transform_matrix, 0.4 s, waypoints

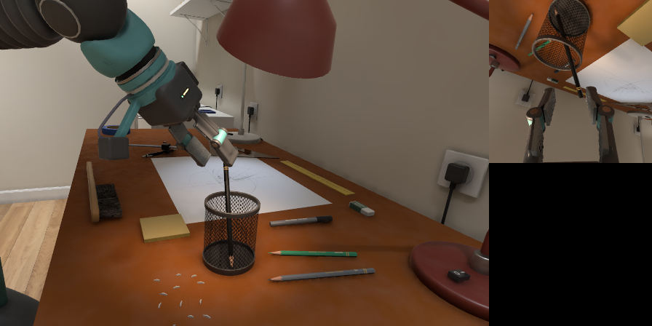R 544 153 162, 36 58 -73, -93 28 -24, 43. Camera 722 -222 273, -32 91 -28, 93 35 7
matrix: -0.070 -0.931 0.359 0.544 -0.768 0.280 0.577 0.153 -0.637 -0.235 -0.734 0.162; gripper: 0.043

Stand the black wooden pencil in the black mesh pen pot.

matrix: -0.070 -0.931 0.358 0.520 -0.768 0.279 0.577 0.114 -0.637 -0.234 -0.735 0.225
